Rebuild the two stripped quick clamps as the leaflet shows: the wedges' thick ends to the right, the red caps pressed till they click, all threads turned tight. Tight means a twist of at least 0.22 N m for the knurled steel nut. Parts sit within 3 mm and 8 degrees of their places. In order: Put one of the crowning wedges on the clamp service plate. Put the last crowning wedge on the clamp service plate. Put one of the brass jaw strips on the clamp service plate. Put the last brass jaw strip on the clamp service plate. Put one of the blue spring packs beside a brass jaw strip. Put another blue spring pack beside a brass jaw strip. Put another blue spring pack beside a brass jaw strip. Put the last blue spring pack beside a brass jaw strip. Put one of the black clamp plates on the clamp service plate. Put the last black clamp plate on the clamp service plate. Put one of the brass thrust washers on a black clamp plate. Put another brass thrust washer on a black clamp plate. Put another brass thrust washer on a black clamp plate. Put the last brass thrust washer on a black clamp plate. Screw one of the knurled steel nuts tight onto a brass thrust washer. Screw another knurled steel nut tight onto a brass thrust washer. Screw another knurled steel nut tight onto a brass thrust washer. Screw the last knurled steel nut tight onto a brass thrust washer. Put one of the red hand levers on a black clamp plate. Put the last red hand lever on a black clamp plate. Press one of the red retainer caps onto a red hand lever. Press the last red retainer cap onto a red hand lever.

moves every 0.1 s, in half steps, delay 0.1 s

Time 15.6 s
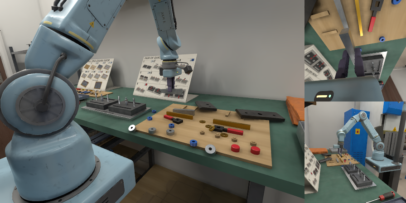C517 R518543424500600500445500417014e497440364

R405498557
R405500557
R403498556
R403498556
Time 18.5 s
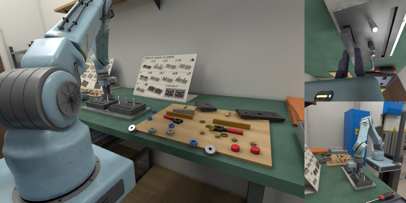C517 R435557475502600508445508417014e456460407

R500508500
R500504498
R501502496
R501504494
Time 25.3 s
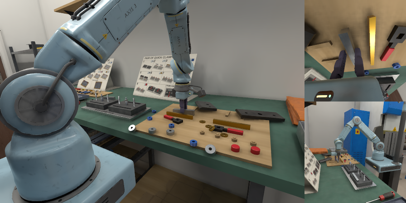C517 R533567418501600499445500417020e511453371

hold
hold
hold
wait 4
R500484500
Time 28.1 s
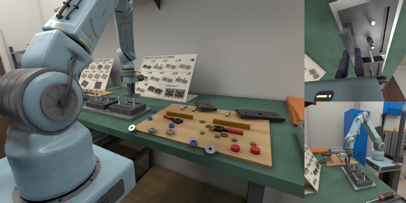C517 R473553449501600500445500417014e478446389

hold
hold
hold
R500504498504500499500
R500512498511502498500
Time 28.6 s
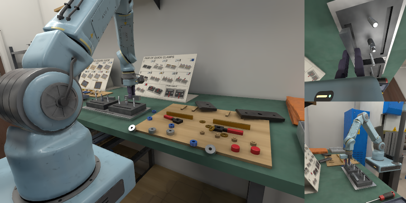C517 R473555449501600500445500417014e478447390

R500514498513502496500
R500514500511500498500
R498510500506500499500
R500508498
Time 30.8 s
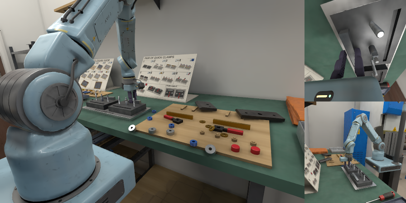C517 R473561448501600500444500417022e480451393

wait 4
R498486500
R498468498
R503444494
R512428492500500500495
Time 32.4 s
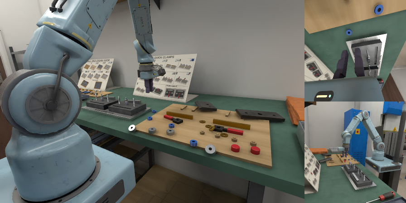C517 R499545430501600500444500417017e489439371

R583500441
R583502441
R581512443
R577526444
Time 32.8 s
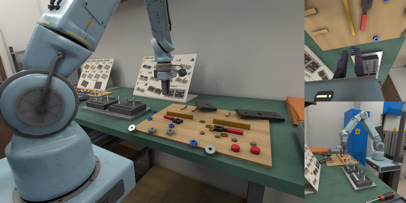C517 R517545417500600500445500416017e496438361

R556552459
R532570477
R514562492
R504542499
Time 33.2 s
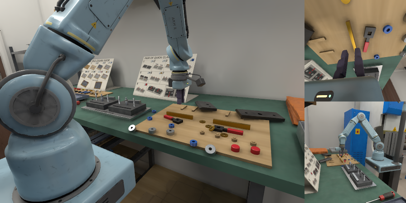C517 R529556408500600500445500416017e505443360

R500522500
hold
hold
hold
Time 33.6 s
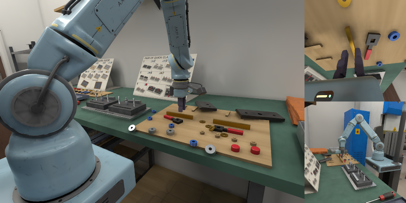C517 R530561407500600500445500416017e508446362

R493504505
R486510510
R486516510
R493520507
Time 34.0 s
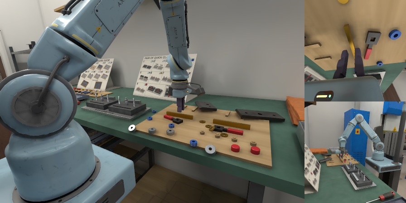C517 R528562408500600500445500416017e507446363

R497520504
R498518502
R500510500500502498500
R502504500
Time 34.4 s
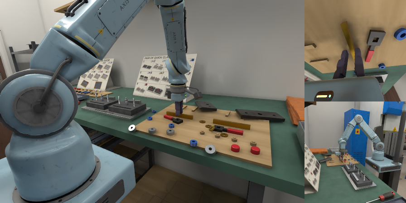C517 R527566409500600500445500416017e508449366

R502500502500500500500
hold
hold
R500500500500500500482
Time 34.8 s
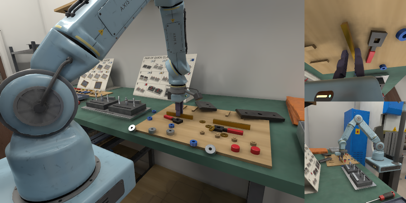C517 R527567410500600500445500417017e508449367

hold
hold
hold
hold
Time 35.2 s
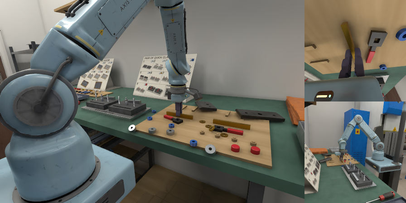C517 R527567410500600500445500417008e508449367

hold
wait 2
R498480500
R498458500
R494428501
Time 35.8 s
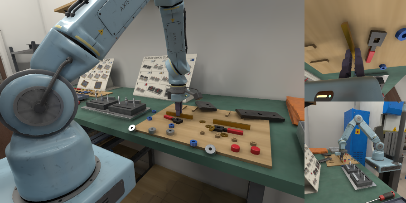C517 R527566410500600500445500417008e508448366

R485412507
R458414519
R431434533
R413464544
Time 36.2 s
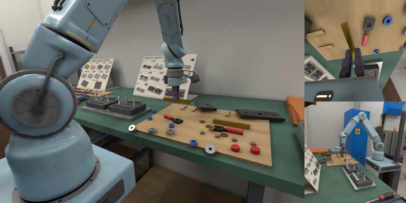C517 R523549411500600500444500417008e499439360

R403486546
R398498547
R398500548
R398500547
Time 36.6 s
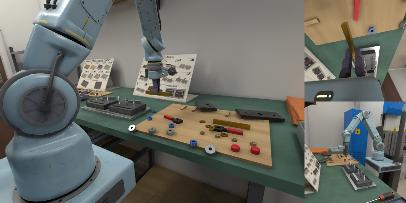C517 R503544421501600500444500417008e489436365

R399498546
R397498547
R398500549
R398500549
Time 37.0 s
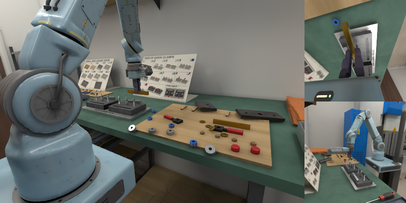C517 R481544432501600500444500417008e480436373

R397500547
R399498546
R398498548
R398500548
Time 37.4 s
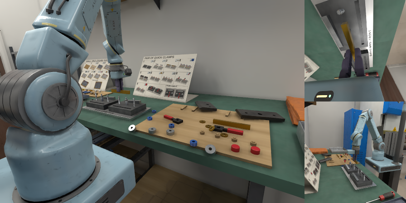C517 R458544442501600500444500417008e470439382

R398500548
R398498548
R405502545
R421526537
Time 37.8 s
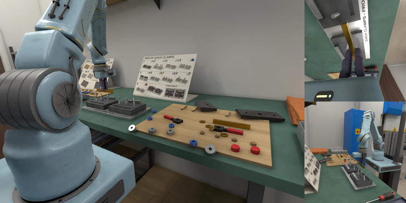C517 R436544453501600500444500417008e459444392

R447548525
R474552512
R491542503
R500524498
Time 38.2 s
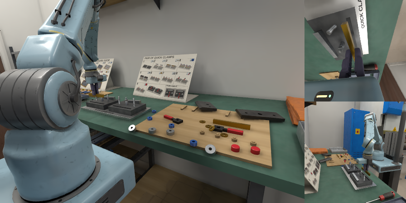C517 R424552459501600500444500417008e452452400

R502508500
hold
hold
R502504500509500497500
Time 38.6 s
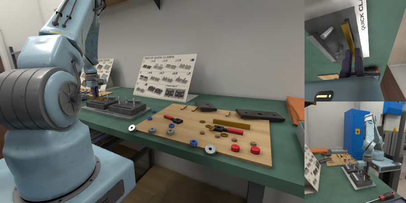C517 R424555458501600500444500417008e452453401

R502512500515500496500
R500514500515500494500
R500514500515500494500
R498510500
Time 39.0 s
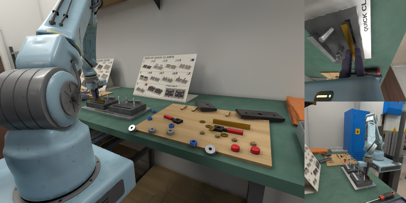C517 R424558459504599509445510417008e449452400

R500508500
R500506498
R501504494
R501504494
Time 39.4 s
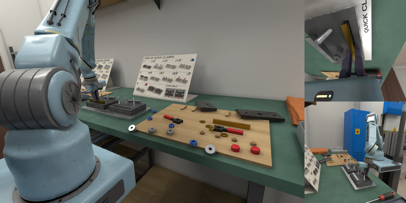C517 R424559458505599512445513418008e447452400

R503502496
R502502498494500501500
R502504498487500504500
R502506500483500505500
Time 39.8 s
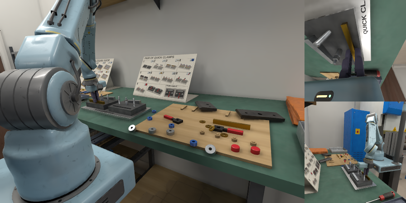C517 R424560458504600509445510417008e448452400

R502506502485500506500
R502504502489500502500
R500502502
hold
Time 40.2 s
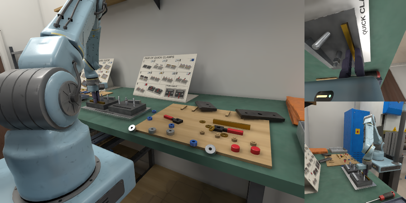C517 R424561458501600500445500417008e452456404

hold
R500502500500500500510
R500502500500500500509
hold
hold
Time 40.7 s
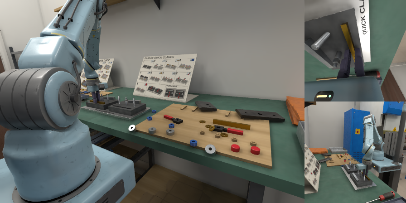C517 R424561458500600500445500417016e452456404

hold
hold
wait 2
R500486500
R500466498
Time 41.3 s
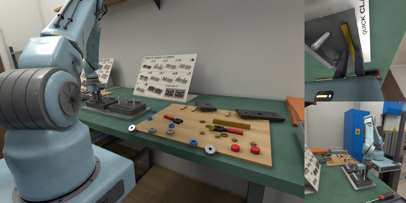C517 R424561458501600500445500417017e452456404

R503440494
R512424492
R543438477
R574464462
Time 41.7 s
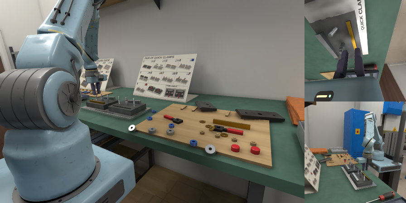C517 R426548457501600501445501417017e453450398

R591486453
R594496451
R596500449
R596500451
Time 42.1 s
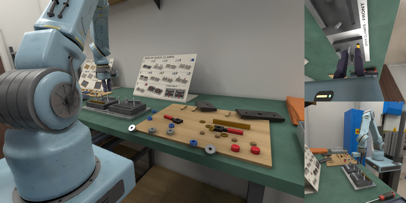C517 R446545446501600500445500417017e463442388

R594500449
R594500451
R594500451
R594500451
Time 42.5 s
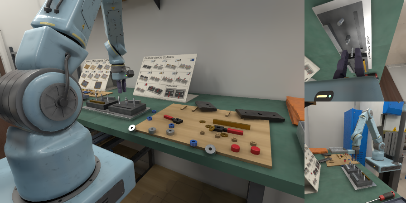C517 R466545436500600500445500417017e472437379

R594500449
R594500449
R596500451500498500500
R596500450
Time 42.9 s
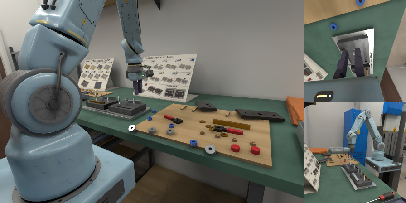C517 R487545424500600500445500417017e481435370

R594500451
R594500451e543502461
R594500449
R596500450
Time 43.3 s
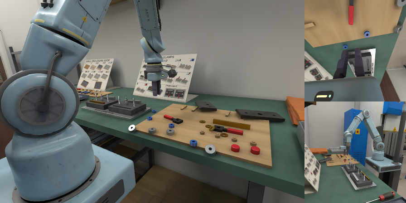C517 R507545414500600500445500416017e490434361

R594500451
R596500450
R594500449
R594500449
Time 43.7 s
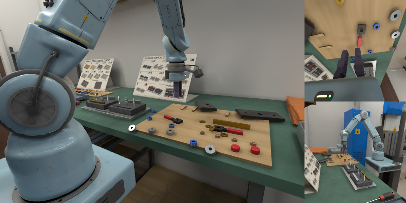C517 R528545403500600500445500416017e498436353

R594500449
R594500451
R594500451
R594502451
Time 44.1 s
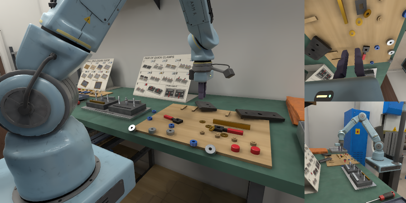C517 R548545392500600500445500416017e507440346

R592510451
R587524452
R565550466
R540570480
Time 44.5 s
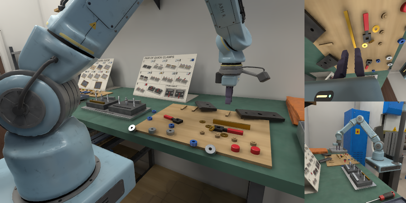C517 R567549381500600500445500416017e517446340

R518564491
R505548497
R498524500
hold
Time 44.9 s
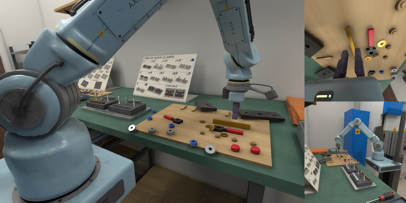C517 R571561380500600500445500416017e525454341

R500500500
hold
R500500502
R493504505
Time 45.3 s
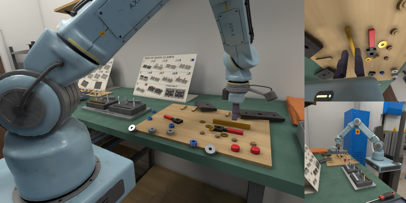C517 R571561380500600500445500416017e525455341

R488510510498502500500
R490516510
R492520509
R495520503
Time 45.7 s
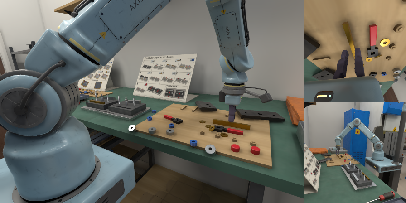C517 R569564381500600499445499417017e525455343

R500518502
hold
R502504500
hold
